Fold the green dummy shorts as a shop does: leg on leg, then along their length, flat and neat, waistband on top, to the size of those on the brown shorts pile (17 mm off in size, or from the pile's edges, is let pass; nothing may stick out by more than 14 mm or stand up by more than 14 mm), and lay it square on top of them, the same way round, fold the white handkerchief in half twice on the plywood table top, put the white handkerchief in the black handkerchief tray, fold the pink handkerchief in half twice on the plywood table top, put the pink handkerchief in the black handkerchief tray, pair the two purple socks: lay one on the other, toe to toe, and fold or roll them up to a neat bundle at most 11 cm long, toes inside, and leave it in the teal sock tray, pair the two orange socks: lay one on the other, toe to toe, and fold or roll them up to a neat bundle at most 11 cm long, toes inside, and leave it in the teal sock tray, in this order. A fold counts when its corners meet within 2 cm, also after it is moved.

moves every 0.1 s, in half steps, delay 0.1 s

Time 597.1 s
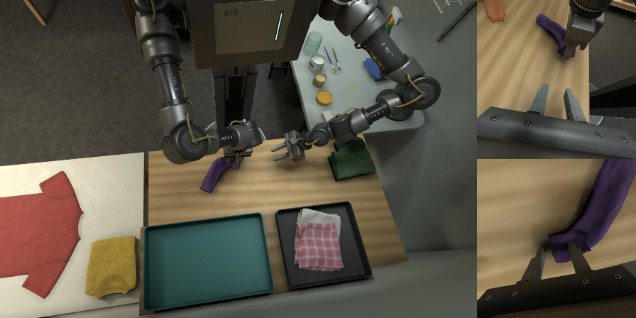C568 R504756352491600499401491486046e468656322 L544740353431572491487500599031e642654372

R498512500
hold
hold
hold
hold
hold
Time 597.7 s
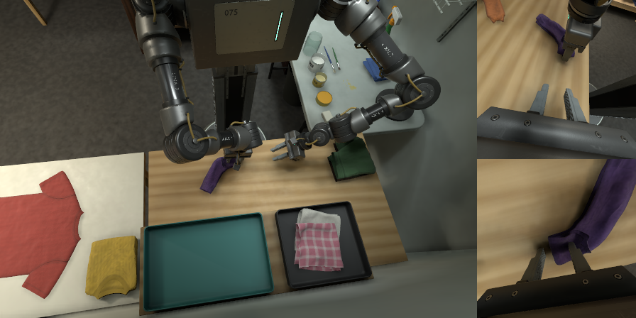C568 R504758352491600499401491487046e468658323 L544740353431572491487500599031e642655372

hold
R496504499502500500495
R494504500500500500490
R492504500
R494504500500500500495
R494504500500500502500
R494504500500500502496
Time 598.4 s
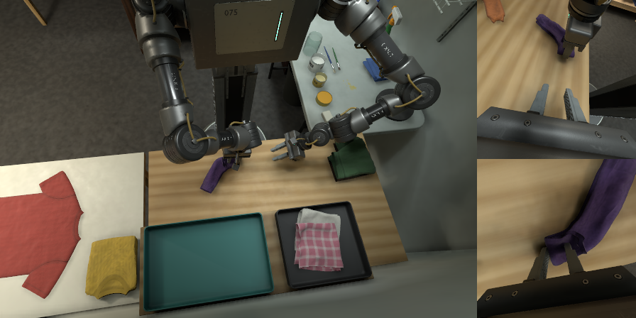C568 R503758352490599499401490487031e468657322 L544740353431572491487500599031e642655372

R494504500500500502500
R494504500500500502496
R492504500
R494504500500500500496
R492504500
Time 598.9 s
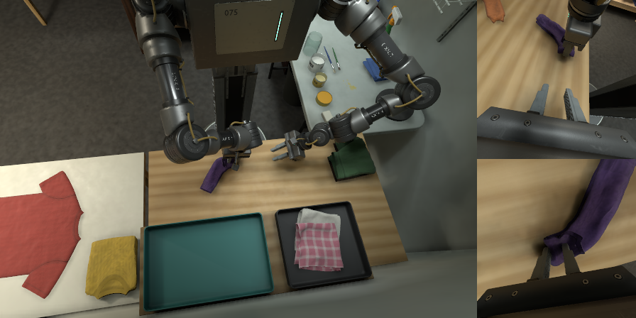C568 R502758352488599499402488487023e468657323 L544740353431572491487500599031e642655372

R494504500500500500495
R492504500
R494504500500500500496
R492504500
R494504500
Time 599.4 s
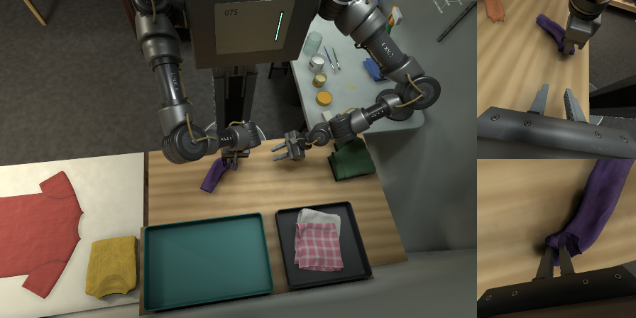C568 R501758352488599498402488487012e467657322 L544740353431572491487500599031e642655372

hold
hold
R496504499502500500494
R496504499502500500494
hold
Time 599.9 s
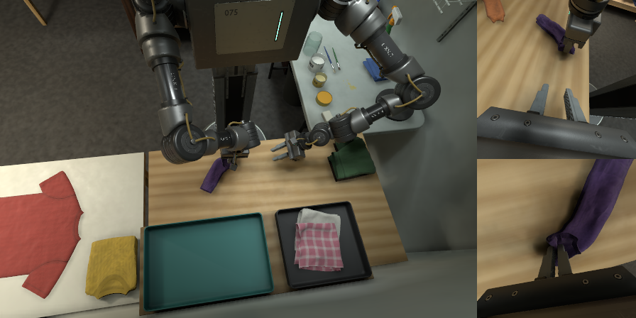C568 R500757351488599499402488487006e466657322 L544740353431572491487500599031e642655372

hold
hold
R498506500
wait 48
R498496500502500491500e479492491
R498488500501500481500
R496482499503496479500 L500500498
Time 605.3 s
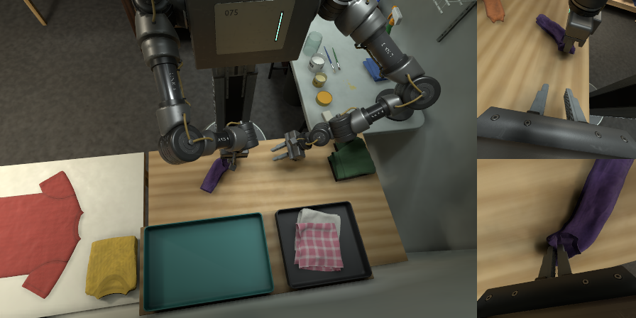C568 R500757352491600499401491487006e465657321 L544740353431572491487500599031e642655372

R496480499505492478500
R495482497504486483500
R493482496504484484500
R492484494502484485500
R490484494504484484500
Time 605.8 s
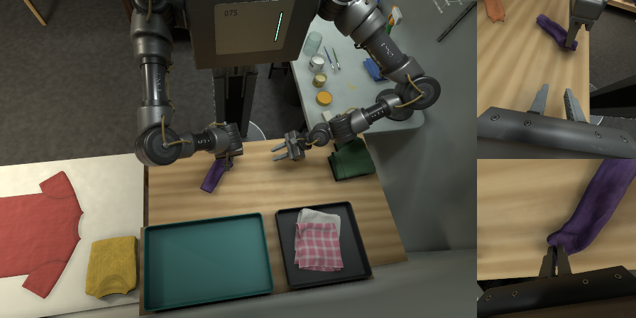C568 R499752351507600502403508478006e451654318 L544740352431572491487500599031e642655372

R490488494506480484500
R490488492510476481500
R490490492509474479490
R487490491511474477500
R486492493511472477500
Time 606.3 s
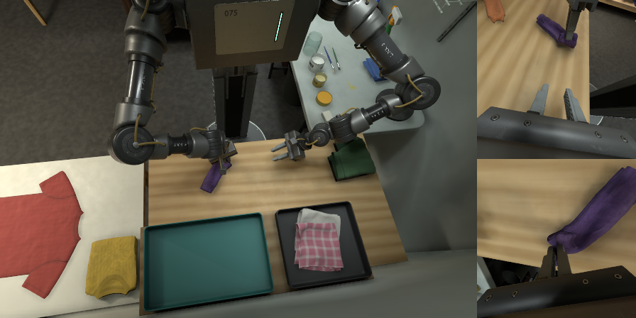C568 R496749349522597511411524461006e434651318 L544740352431572491487500599031e642655372

R487494491511474477500
R492496494506482484500
hold
hold
hold
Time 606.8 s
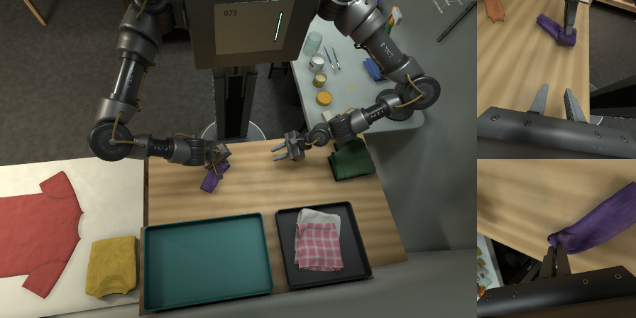C568 R494748348532593520422538450006e421651321 L544740352431572491487500599031e642655372

hold
R496492499508492492500
R493486498516482481500e469488506
R490484492518478475500
R488486493518476475500
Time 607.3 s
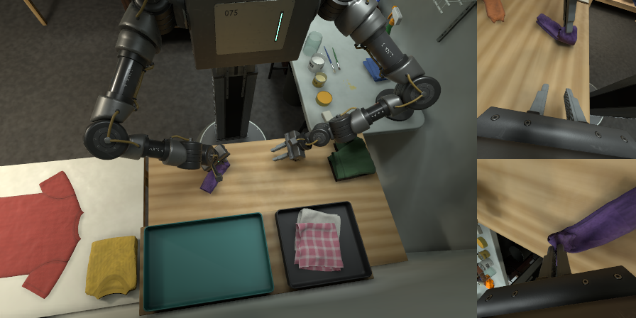C568 R493746347537588529429547447006e418650321 L544740352431572491487500599031e642655372

R488486493519474477500
R490488492521472478500
R487492489524470479500
R487496489524470481500
R487498489521474484500
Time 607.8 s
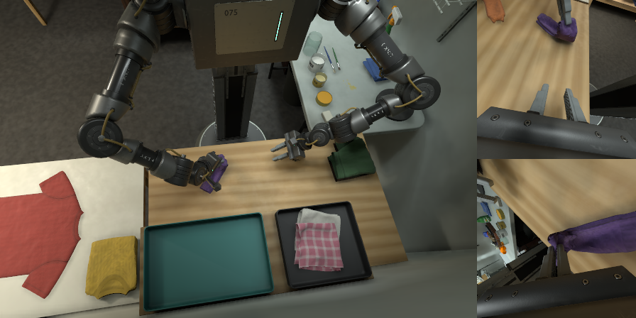C568 R490744345543573553453568444005e414649322 L544740352431572491487500599031e642655372

R489500490519478487500
R490502492519480487500
R492504492518480489500
R496504493513488493500
hold
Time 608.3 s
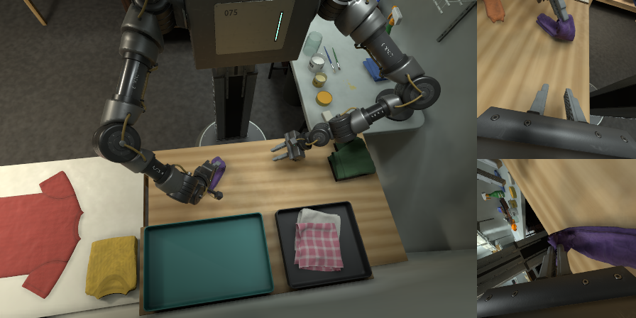C568 R488744342539558571472581449005e425651320 L544740352431572491487500599031e642655372

hold
hold
R498498500
hold
hold
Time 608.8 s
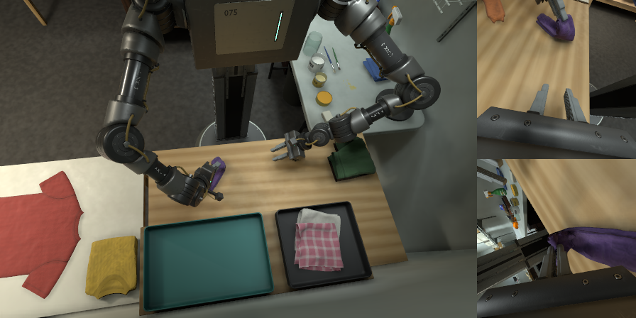C568 R487744342539557572473582450005e427652319 L544740352431572491487500599031e642654372

hold
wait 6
R501500504
R502502516500504500500
R506504530500506500500
R508510531500508500500
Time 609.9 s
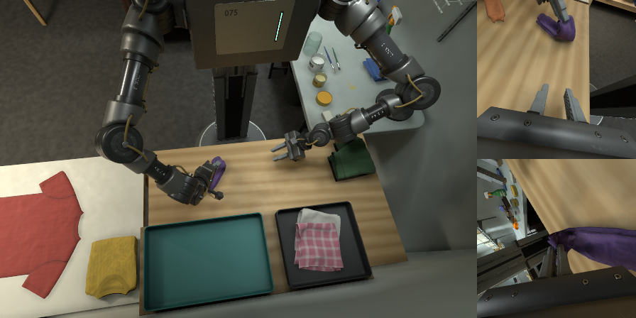C568 R488744344540557572472582450005e426652320 L544741352431572491487500599031e642655372

R507514521
R499516502500500498500
R494512485500494498500
R494506485
hold
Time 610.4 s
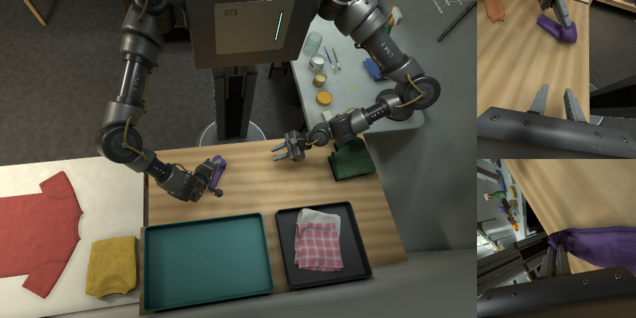C568 R488747346541557571472582450005e424655321 L544740352431572491487500599031e642655372

R498500500
hold
hold
hold
hold
R494506485500496502500
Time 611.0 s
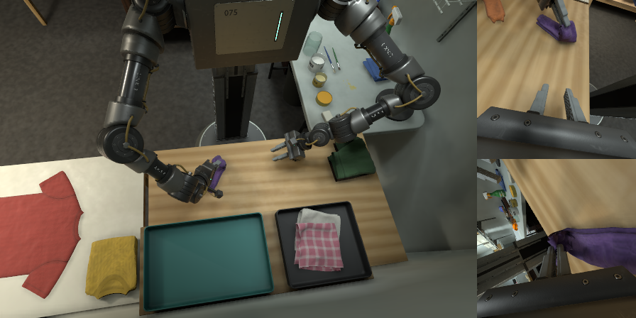C568 R488748345541557571472582450005e425655321 L544740352431572491487500599031e642655372

R486512471500492500500
R485516465500490500500
R486518469500492500500
R490518476500494500500
R492516486
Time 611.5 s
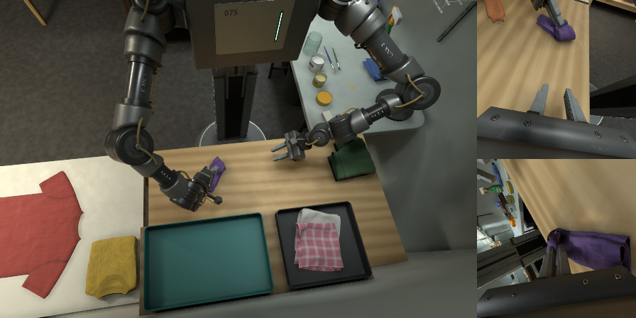C568 R485750339536557574475582449005e432655320 L544740352431572491487500599031e642655372

R494508493
R498502499
hold
hold
R500500500
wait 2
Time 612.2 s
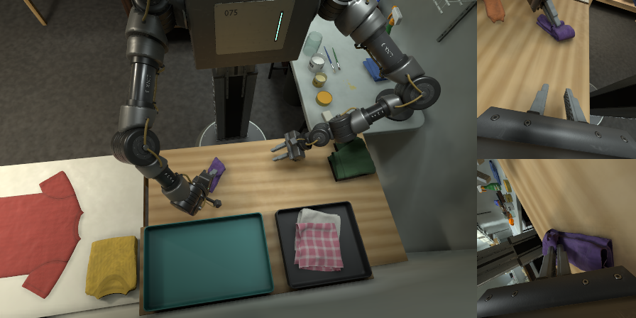C568 R484753337535557574475582448005e435656320 L544740352431572491487500599031e642655372

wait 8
L482500501500498500500
L461502500500496500500
L435504498500494500500
L418506494500492500500
L408508497500490500500
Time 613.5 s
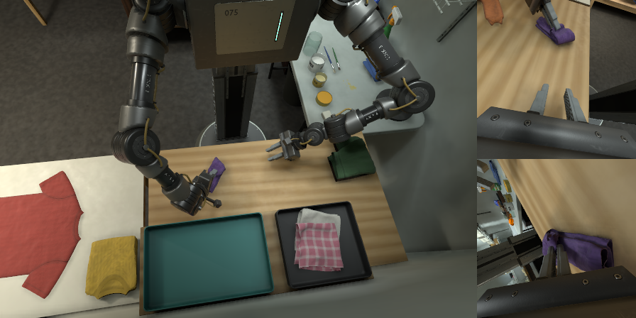C568 R484753337535557574475582448005e435656320 L537741352431572490485500599031e637658369

L408512497500490500500e428540463
L411514498500490500500
L412516496500490500500
L410520496500490500500
L414522495498490500500
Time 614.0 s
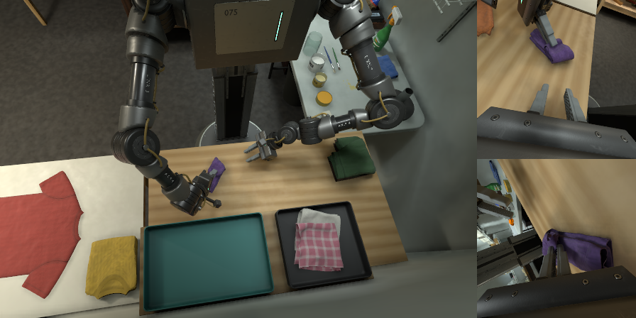C568 R484753337536557574475582448005e435656320 L514744352433572484477499597031e620668361

L429520498498490500500
L450516498500492500500
L473510499
hold
L500500500
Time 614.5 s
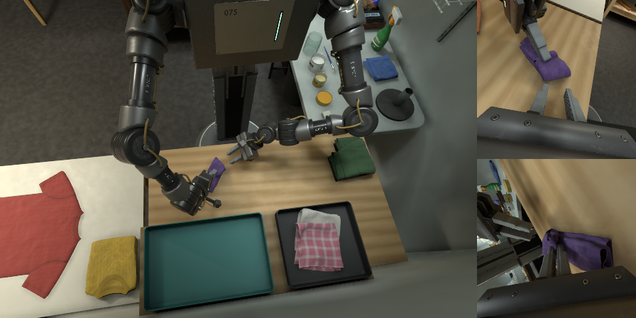C568 R484753337536557574475582448005e435656320 L498749351434572480470499595031e605677359

hold
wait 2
R500498502500500500510
R500496502500500500511
R501494504
hold
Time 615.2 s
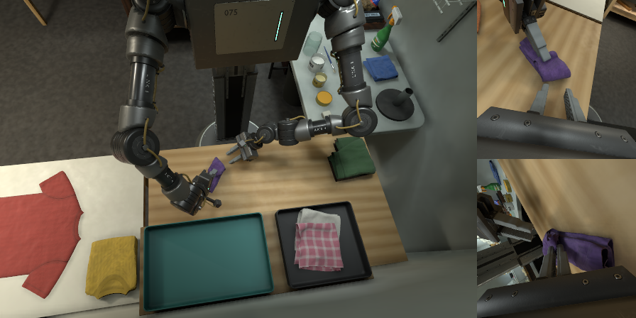C568 R484752337535557574475582448012e435656320 L498749351434572480470499595031e605677359

R500496502
hold
R495492489
R490486478
R486480471500500500503
